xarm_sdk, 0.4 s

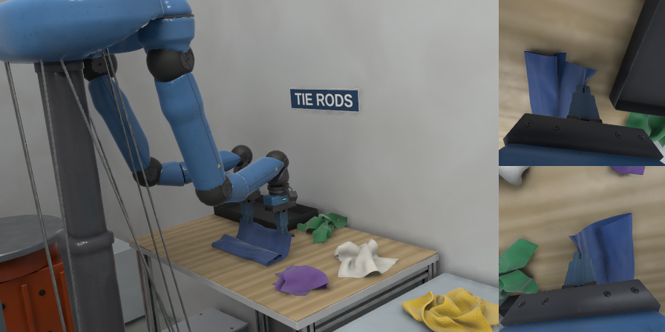R 489 -85 935, 0 0 -100, -100 2 0, 2. L 489 97 936, 0 0 -100, 100 -1 0, 2. Base. Camera -632 -1452 1544, 58 78 -22, 79 -61 -9
right.set_servo_cartesian([488.8, -84.7, 935.0, -179.8, -0.2, -91.0])
right.set_gripper_position(18)
left.set_servo_cartesian([489.3, 97.3, 935.9, 179.7, -0.1, 89.2])
left.set_gripper_position(18)
base.move(0.0, 0.0, 0.0)

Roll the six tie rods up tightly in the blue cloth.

right.set_servo_cartesian([462.5, -84.1, 947.6, -179.9, -0.2, -91.0])
right.set_gripper_position(39)
left.set_servo_cartesian([462.2, 98.0, 948.3, 179.9, -0.1, 89.2])
left.set_gripper_position(39)
base.move(0.1, 0.1, 0.0)
